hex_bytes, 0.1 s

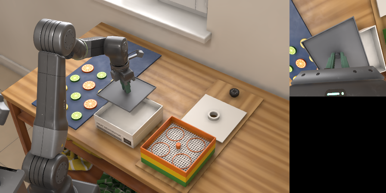R -129 1233 1377, 9 99 6, 55 0 -84, 17. Base. Camera 1352, -3 68 73, 100 4 0

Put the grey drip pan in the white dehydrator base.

76E8FF807800800800E35800800800
